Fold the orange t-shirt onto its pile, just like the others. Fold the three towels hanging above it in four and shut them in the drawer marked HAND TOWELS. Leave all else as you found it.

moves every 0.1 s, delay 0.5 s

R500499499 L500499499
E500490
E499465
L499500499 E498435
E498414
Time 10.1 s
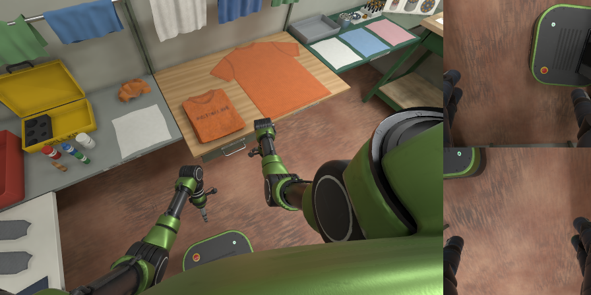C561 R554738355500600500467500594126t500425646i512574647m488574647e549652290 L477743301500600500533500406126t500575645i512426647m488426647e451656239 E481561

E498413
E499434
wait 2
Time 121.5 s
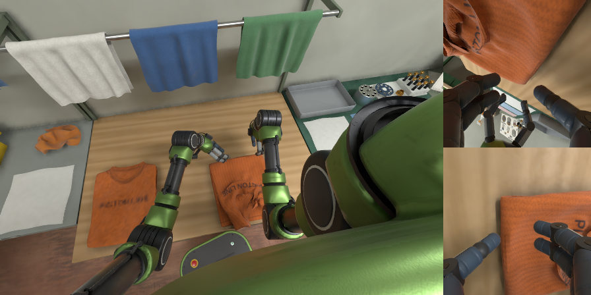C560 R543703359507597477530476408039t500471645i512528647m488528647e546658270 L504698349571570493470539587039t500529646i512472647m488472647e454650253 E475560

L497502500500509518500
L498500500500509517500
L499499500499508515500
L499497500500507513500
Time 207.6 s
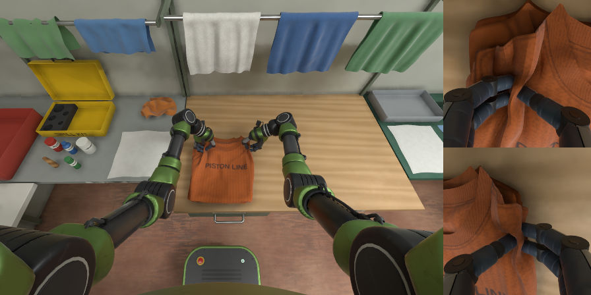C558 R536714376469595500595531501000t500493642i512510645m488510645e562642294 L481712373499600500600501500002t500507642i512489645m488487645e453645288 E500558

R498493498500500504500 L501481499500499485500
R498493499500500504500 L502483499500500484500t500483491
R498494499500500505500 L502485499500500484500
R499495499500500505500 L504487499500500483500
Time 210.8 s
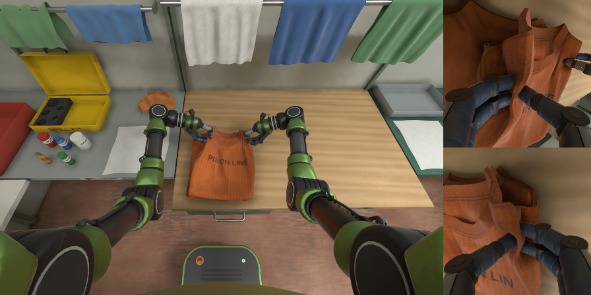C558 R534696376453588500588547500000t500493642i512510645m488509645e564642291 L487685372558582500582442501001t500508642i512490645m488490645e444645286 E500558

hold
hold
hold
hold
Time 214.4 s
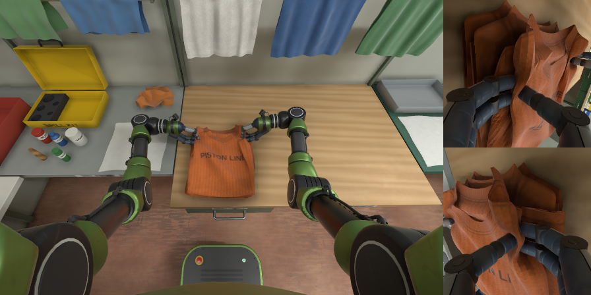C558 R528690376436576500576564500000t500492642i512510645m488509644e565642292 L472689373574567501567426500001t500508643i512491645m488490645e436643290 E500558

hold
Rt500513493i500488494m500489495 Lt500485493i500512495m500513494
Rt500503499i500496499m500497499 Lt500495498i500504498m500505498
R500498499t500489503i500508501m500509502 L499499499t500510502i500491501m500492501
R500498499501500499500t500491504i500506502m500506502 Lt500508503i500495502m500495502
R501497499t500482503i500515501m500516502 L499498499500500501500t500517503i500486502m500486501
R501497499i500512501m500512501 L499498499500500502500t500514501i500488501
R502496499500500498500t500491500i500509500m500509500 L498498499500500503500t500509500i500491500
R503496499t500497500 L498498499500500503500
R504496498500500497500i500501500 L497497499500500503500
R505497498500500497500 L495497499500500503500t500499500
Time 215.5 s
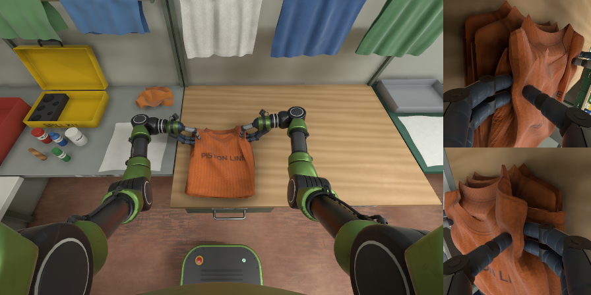C558 R528689376436577500577564500011t500486644i512514646m488514646e565642292 L472689373574567501567426500012t500515644i512486646m488486646e436643290 E500558

R508497499500500497500 L492497499500500504500
R512496499500500497500 L489497498500500504500
R515495499500500496500 L487496498500500505500
R517496499500500495500 L485495498500500506500
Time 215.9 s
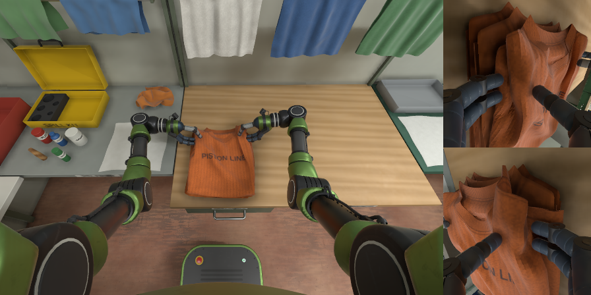C558 R528689376437578500578563501034t500473646i512525647m488525647e565643292 L471689373572569501569428500034t500527646i512476646m488475647e436644289 E500558

R518496499500500494500 L485494499500500507500
R518495499500500494500 L485493499500500507500
R517492498501500493500 L486492498500500508500
R515490496502500492500 L488490496501500509500
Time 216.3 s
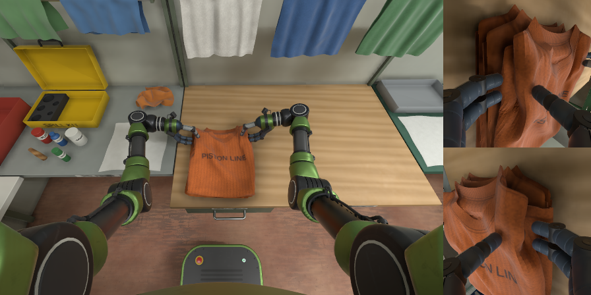C558 R532688376441580500580559500035t500473646i512525647m488525646e566643291 L468688373569573501573431500034t500526646i512475647m488475647e436644289 E500558

R514487493503501490500 L489486493502499511500
R514484491504501488500 L489483491504498513500
R514481489504502487500 L489480489505498515500
R514479487505502486500 L490478487506498516500
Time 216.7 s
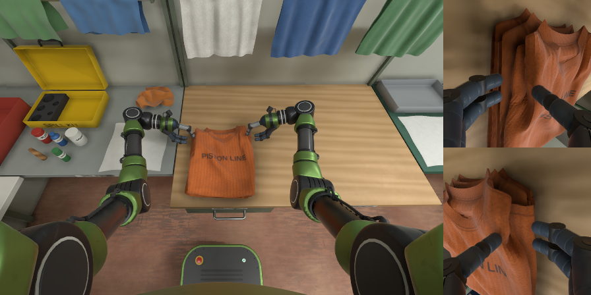C558 R538687376446584500584554500035t500473646i512525647m488525646e567643291 L463687373563578501578437501034t500526646i512475647m488475647e435644288 E500558

R512478486506502486500 L491477486506497516500
R511478486506502486500 L493477486505497516500
R508482489505502489500 L495482489504498513500
R506487492503502492500 L496487492503499509500
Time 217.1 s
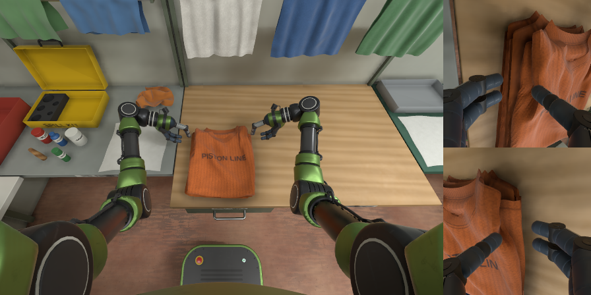C558 R544682374458590504591542501035t500473646i512525647m488525646e567645288 L458682370550586504586449500034t500526646i512475647m488475647e435646285 E500558

R503493495502501495500 L497493496502499505500
L499496498
hold
hold
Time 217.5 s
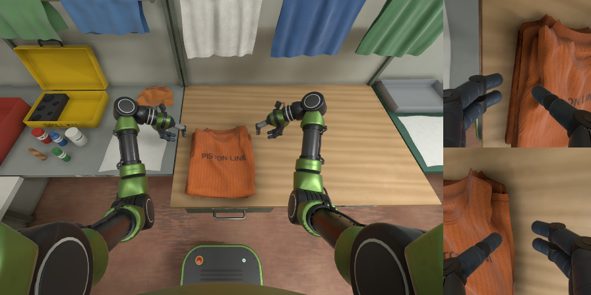C558 R548675371472595511596528501035t500473646i512525647m488525646e565648282 L455675367534593511594465500034t500526646i512475647m488475647e438650278 E500558

R499499500499500502500t500502500i500498500m500499500 L502499499499500499500t500498500i500501500m500502500
R498499501499499504500t500506500i500495500m500495500 L503499501499501498500t500495500i500505500m500505500
R496500502498499506500 L507500503498501495500t500495500
R493500503497499509500t500506500i500495500m500495500 L510500505497502493500t500495500i500505500m500505500
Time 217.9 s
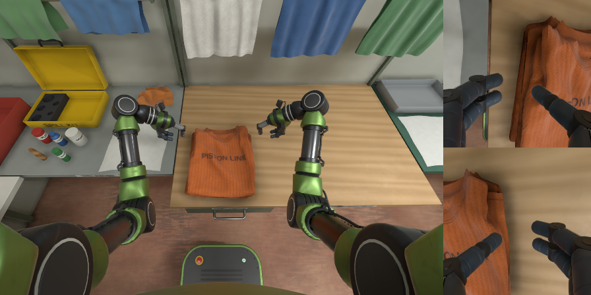C558 R550672369480597514598521501035t500473646i512525647m488525646e564649280 L454672365526595515596474501034t500526646i512475647m488475647e439651277 E500558

R489500505495498512500t500506500i500495500m500495500 L514500508496502490500t500495500i500505500m500505500
R486500507494498515500t500506500i500495500m500495500 L517500509495502488500t500495500i500505500m500505500
R483500508494498516500t500506500i500495500m500495500 L520501510495502487500t500495500i500505500m500505500
R482501508495498516500t500506500i500495500m500495500 L521501510495502487500t500495500i500505500m500505500
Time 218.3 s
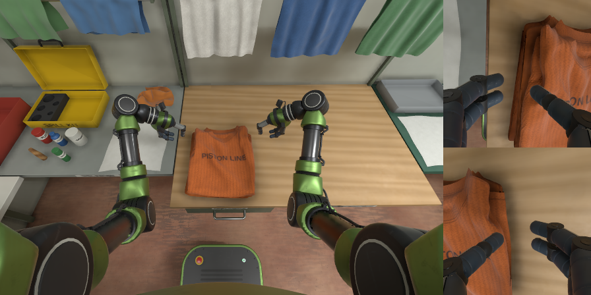C558 R549672369477596513597523501029t500476646i512523647m488523646e565649281 L454672366528595513596472500029t500523645i512477647m488477647e439651277 E500558

R481501507496498515500t500506500i500495500m500495500 L522502510496502487500t500495500i500505500m500505500
R481501507497498514500t500506500i500495500m500495500 L522502509497502488500t500495500i500505500m500505500
R480502508497499512500t500506500i500495500m500495500 L522502508497501489500t500495500i500505500m500505500
R479502508498499512500t500505500i500495500m500495500 L522503508498501489500t500495500i500505500m500505500
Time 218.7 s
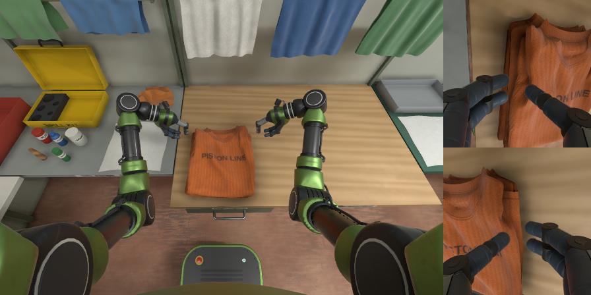C558 R545672371462592507593538501017t500483646i512517647m488517647e566647284 L460672368539592507592460500017t500517645i512483647m488483647e438649281 E500558

R478505508499500511500i500495500m500495500 L522505508499501490500t500495500i500505500m500505500
R478508508500500510500i500495500m500495500 L523508508500500490500t500496500i500505500m500505500
R478514507500500509500t500503498i500498499m500498499 L523513507500500491500t500497499i500503499m500503499
R478519507500500508500t500510495i500493497m500493497 L522519506500500492500t500489495i500509496m500509496
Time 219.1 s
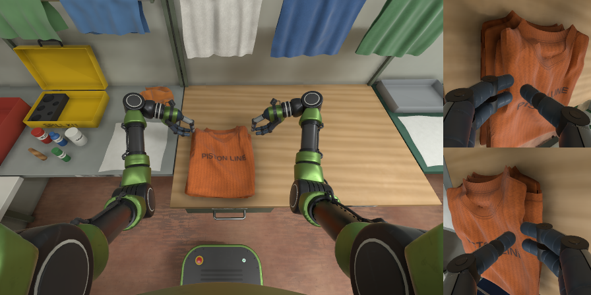C558 R538673374446584501584554501004t500491646i512512647m488512647e567645288 L468673372553585501585447500006t500511646i512488647m488488647e438646286 E500558

R479521506500500506500t500518490i500486493m500487493 L519520505501500493500t500481490i500515493m500515493
R483519506501501505500t500519489i500485493m500485493 L516518504501499495500t500480488i500516492m500516492
R488514503t500511494i500491496m500491496 L511513502500499496500t500488494i500510496m500510496
R492509501t500504498i500496498m500497498 L508509500t500495498i500504499m500504499
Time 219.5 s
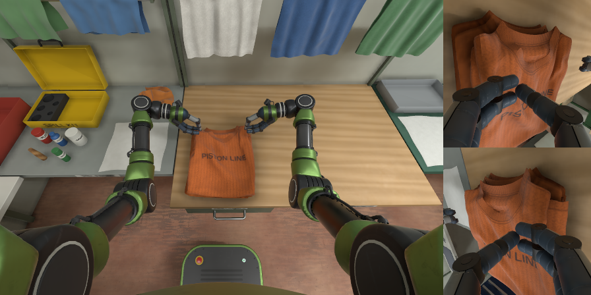C558 R531674377437577499577563500000t500494646i512507647m488507647e566642292 L475674375562578500578438500000t500506646i512493647m488493647e439644289 E500558

R496504500500500501500t500505499m500497499 L504504499500500499500t500502500i500499500m500499500
Rt500514493i500489495m500490495 Lt500502500i500499500m500499500
Rt500521487i500483491m500483492 Lt500501500
R500499499m500483491 Lt500499500i500501500m500501500
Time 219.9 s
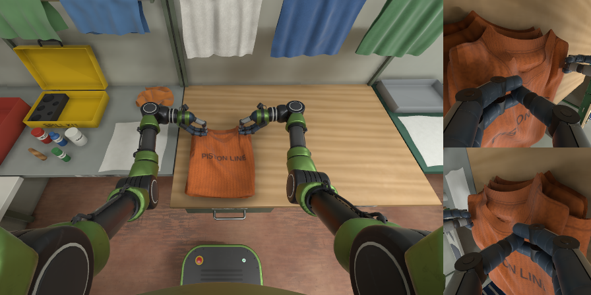C558 R523681380430572499572570500000t500499643i512504645m488504645e564640295 L483681377569572500572431500000t500501643i512497645m488497645e441643291 E500558

Li500501500
hold
hold
hold
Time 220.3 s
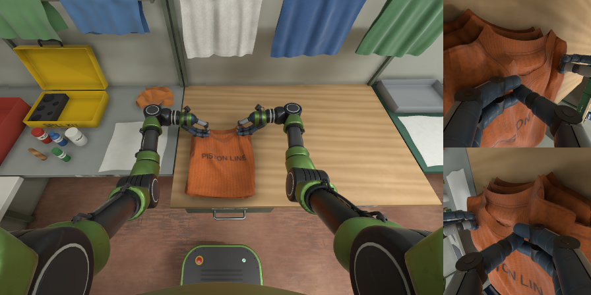C558 R521684380429570499570571500000t500500644i512504646m488505645e564639296 L485684378571571500571429501000t500504644i512496646m488496646e441642292 E500558

L500500499
R500500498 L500501499
R500502498 L500502499
R500505499 L500504499
R500507499 L500507499t500492496i500506497m500506497
R501508499501500499500 L499508500501500500500t500483491i500514493m500514493
R501509499 L498508500t500478486i500518490m500518490
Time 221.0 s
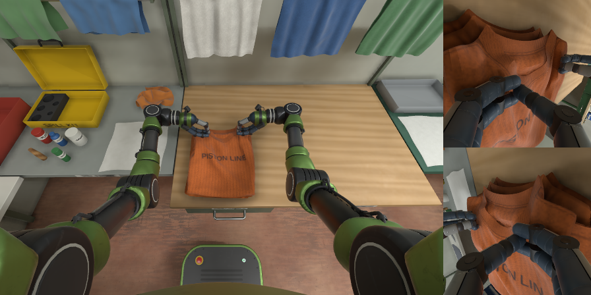C558 R521684380429570499570571500000t500502642i512503645m488503645e564639296 L485684378571571500571429501000t500504644i512496646m488496646e441642292 E500558

R502508499 L497507500i500517491
R502507499 L497506499t500481488
R503505499 L497504499
R504505498 L496501499
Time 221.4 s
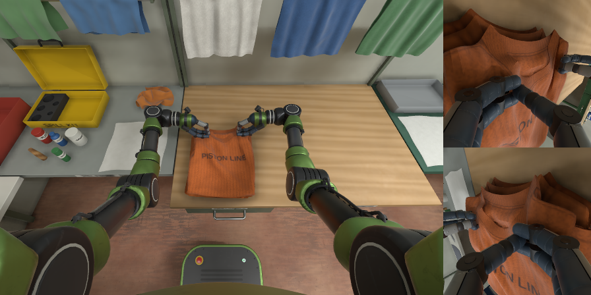C558 R521686380429570499570571500000t500502642i512503645m488503645e564639297 L485686378571571500571429501000t500503644i512496646m488496646e441642293 E500558

R505504499 L495500499
R506504499 L494500499
R505502499m500485492 L495501499
R504501498 L496500499
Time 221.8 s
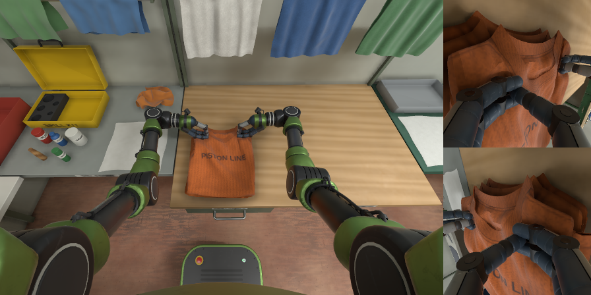C558 R522689381429571500571571501000t500502643i512503645m488503645e564638298 L484688378571571500571429500000t500500642i512498645m488498645e441641294 E500558

L497500499
R501501498 L499500498
L500501498
R500501498
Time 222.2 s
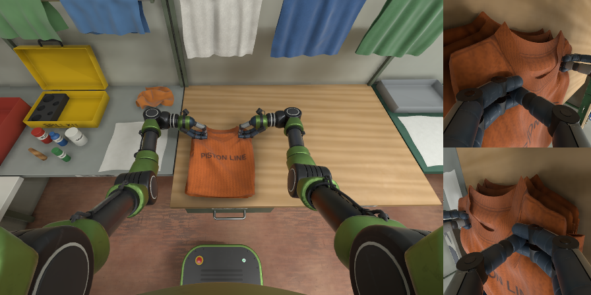C558 R524691381429571500571571501000t500501643i512503645m488503645e565637299 L482689378571571500571429500000t500500642i512498645m488498645e440641294 E500558

L500500499
hold
R500501498 L500500499
L500501499
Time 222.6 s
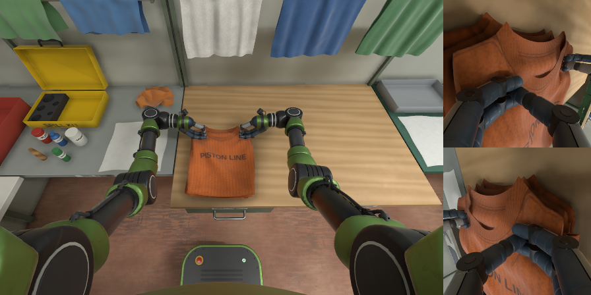C558 R525691381430571500571570501000t500501643i512503645m488503645e565637299 L481689378571571500571429500000t500500642i512498645m488498645e440641294 E500558

R500501498
hold
hold
hold
L500499499
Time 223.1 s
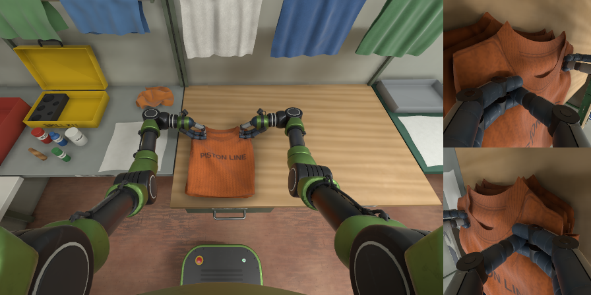C558 R525691381430571500571570501000t500501643i512503645m488503645e565637299 L481690378571571500571429500000t500500642i512498645m488498645e440641294 E500558

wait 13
R500497498 L500496499
R501492498500500499500 L499491499500500501500
R501484498499500497500 L499483499500500503500
R502476498499500496500 L498477498500499504500
R503470498500501494500 L497471498500499506500
R505468497501501492500i500485492 L495469498501499508500t500483489i500515492m500515492
R506467496503502491500t500507494i500494496m500494496 L494468497502498510500t500493495i500506496m500506496
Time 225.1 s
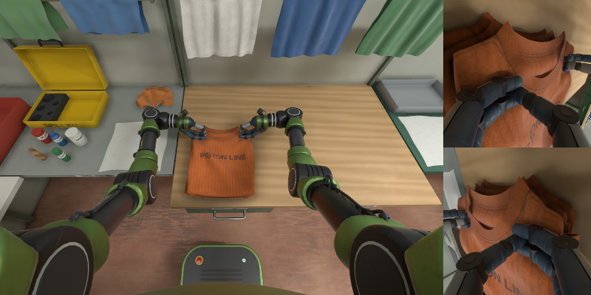C558 R525691381430571500571570501000t500502643i512503645m488503645e565637299 L481689378570571500571430500000t500500642i512498645m488498645e440641294 E500558

R508468495504502490500t500486501i500512500m500511500 L492469496504498510500t500513501i500488500m500488500
R509470494506503489500t500472503i500517501m500518501 L491471495506497511500t500527503i500482501m500480501
R511471493507504488500t500473503i500523502m500518502 L489472494507496512500i500476502
R512473491509504488500t500480502m500518502 L488474493509495513500t500519502m500482502
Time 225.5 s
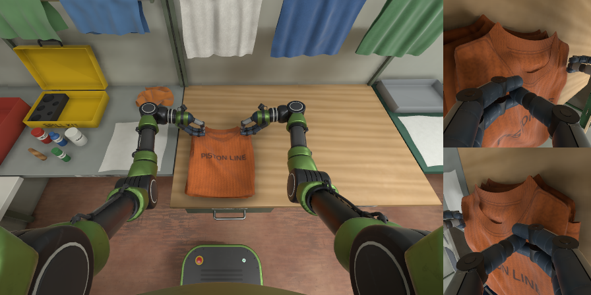C558 R526683380434575500575566500000t500502643i512503645m488503645e565640296 L480681378566575501575434501000t500500642i512498645m488498645e440643291 E500558

R513475490510505487500 L487476492510495513500
R514479488512505486500 L486480492512495514500
R514482487513506486500 L485483491513494514500
R514486487513506487500m500501500 L486486491513494513500
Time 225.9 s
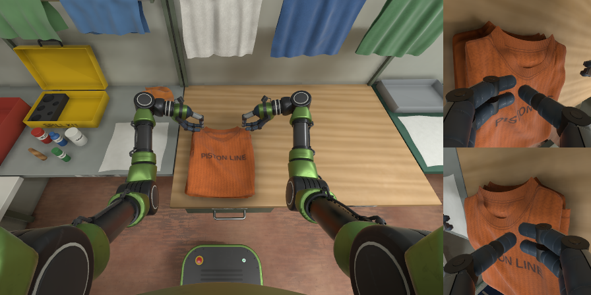C558 R529672379445583506583555501012t500484644i512514645m488514645e564643291 L477671377555583507583445500012t500516644i512487645m488486645e441645288 E500558

R513489489512505488500 L487490491512495512500
R510493492509504491500 L490494493509496509500
R507496495506503494500 L493497496506498506500
L497498498503499503500
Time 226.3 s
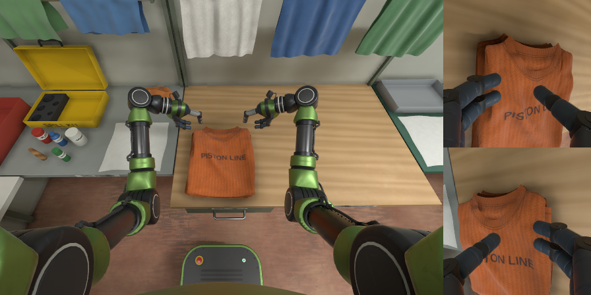C558 R534664376460589521591541502039t500471645i512527647m488527646e563647284 L472663375540589522591459499038t500529645i512473647m488473647e442648282 E500558

L499499499
hold
hold
R500499498
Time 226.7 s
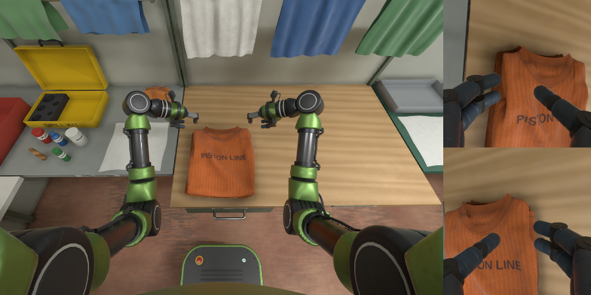C558 R539660374474590535596528501040t500471645i512528647m488528646e562651277 L467660373526590536596472501039t500529645i512472647m488473647e443652276 E500558

E498498
E485482
E463453
E440423
E427406
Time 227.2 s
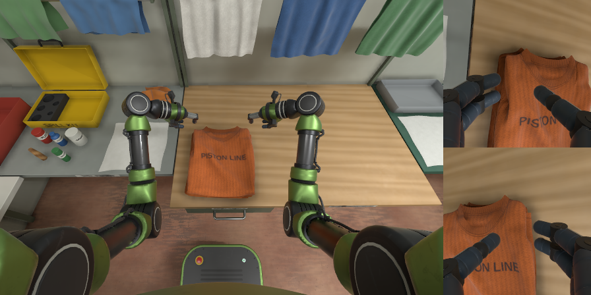C558 R539660373475590537596526500040t500471645i512528647m488528646e561652275 L466660373524590537597474501039t500529645i512472647m488473647e443652274 E500558

R500500499501500500500 E430411
E449436
hold
hold
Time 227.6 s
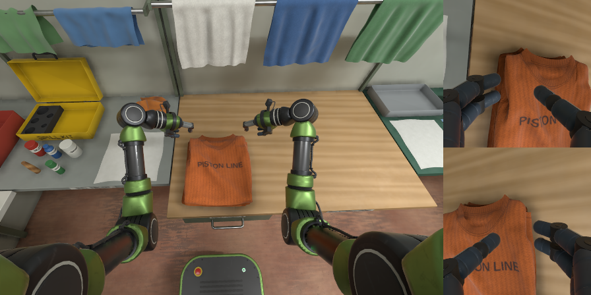C556 R535661374474590536596526503040t500471645i512528647m488528646e560653276 L462660371523590538596474504039t500529645i512472647m488473647e442653272 E498556

hold
hold
hold
hold
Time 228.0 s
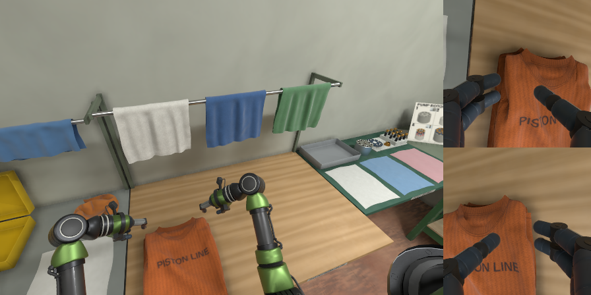C533 R487671374464589527591526533040t500471645i512528647m488528646e542663289 L419670348510590543590474534039t500529645i512472647m488473647e431663248 E480533

hold
R500497499 L500498499
R500493499e499494502 L500494499e500495501
R500487499e499488502 L500487499e500488501
R501481499e500480502 L500481499e500481500
R501475499e499476502 L500475499e500476501
R501470499e499473503 L501471499e499474502
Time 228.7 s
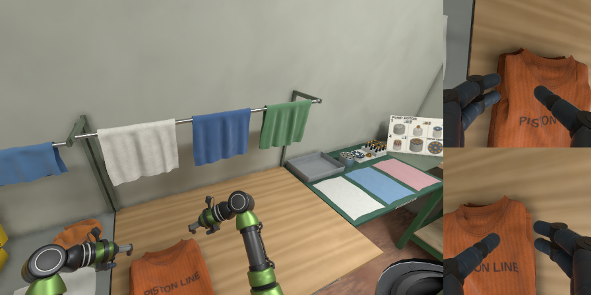C531 R481672373463589525589526537040t500471645i512528647m488528646e539664290 L414672345508590544589474537039t500529645i512472647m488473647e430664245 E478530

R500469499e499473504 L501469499e499473503
R500470499e499473504 L501469499e499474502
R500473499e499474502 L500473499e499474501
R500474499e499474501 L500475499e500474501
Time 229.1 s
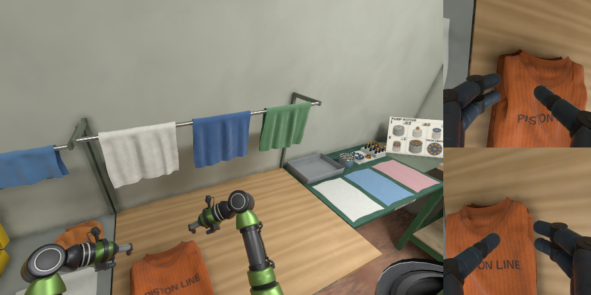C531 R481672373463589525589526537040t500471645i512528647m488528646e539665290 L414671345508590544589474537039t500529645i512472647m488473647e430665245 E478530

R501474499e500474501 L500475499e500474500
R501474499e499474502 L500473499e500474501
R501475499e499474502 L500474499e500475501
R500474499e499474502 L500474499e500475501
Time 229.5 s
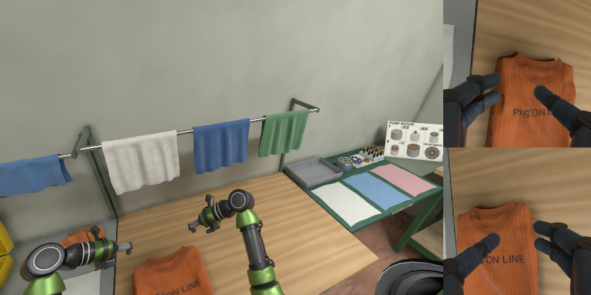C530 R481670373463589525589526537040t500471645i512528647m488528646e539664291 L414670345508590544589474537039t500529645i512472647m488473647e430664245 E478530

R500473499e499474502 L501474499e500475501
R500474499e499474502 L501475499e500475501
R500475499e499475501 L501475499e500475501
R500475498e499475501 L500475499e500475501
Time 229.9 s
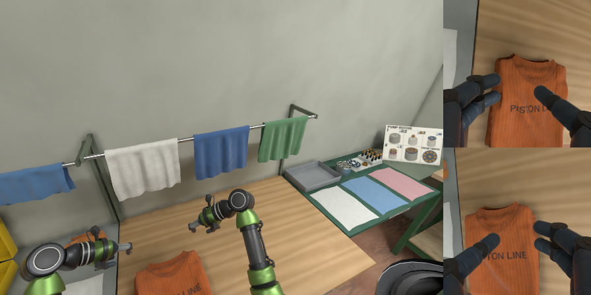C531 R481670373463589525589526537040t500471645i512528647m488528646e539665291 L414670345508590544589474537039t500529645i512472647m488473647e430665245 E478530

R501475498e499475501 L500475499e500475501
R501476499e500475501 L500475499e500475500
R501475499e499474502 L500474498e500475501
R500474499e499474502 L500474498e500475501
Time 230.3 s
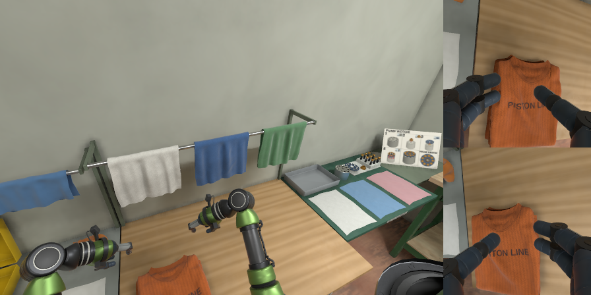C531 R481670373463589525589526537040t500471645i512528647m488528646e539664291 L414670345508590544589474537039t500529645i512472647m488473647e430664245 E478530

R500474499e499474502 L501474499e500475501
R500476499e499474501 L501476499e500475500
R501480499e500475499 L501480499e501475499
R501486499e500480499 L500486499e501480498
